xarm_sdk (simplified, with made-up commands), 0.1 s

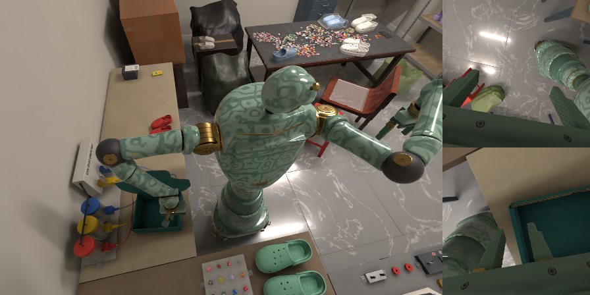R 178 -423 925, 13 -2 -99, -15 -99 0, 35. L 149 502 1306, 0 0 -100, 0 -100 0, 110. Base. Camera 499 -281 1943, -55 13 -82, 21 98 1
right.set_servo_cartesian([177.8, -423.1, 925.5, 179.9, -7.5, -8.6])
right.set_gripper_position(271)
left.set_servo_cartesian([148.7, 502.2, 1305.8, -180.0, 0.2, 0.1])
left.set_gripper_position(850)
base.move(0.0, 0.0, 0.0)

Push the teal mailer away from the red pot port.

right.set_servo_cartesian([178.1, -423.2, 932.2, 180.1, -7.4, -8.6])
left.set_servo_cartesian([148.5, 501.9, 1306.0, -180.0, 0.2, 0.1])
